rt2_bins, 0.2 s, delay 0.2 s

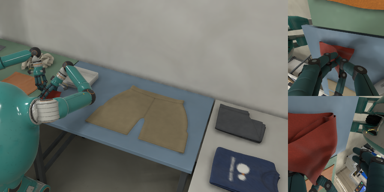R 422 31 872, -57 36 -74, -81 -12 57, 85, tips 0 -52 146, 12 50 147, -12 50 147. L 473 92 881, -30 -34 -89, 95 0 -31, 0, tips 0 7 146, 12 -4 147, -12 -1 147. Base. Camera -862 -976 2093, 77 22 -60, 34 -94 9

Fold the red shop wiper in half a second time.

0 130 125 126 123 127 129 83 128 128 128 128 128 128 128 128 128 128 128 128 128 128 128 255 128 128 128 128 128 128 128 128 128 128 128 128
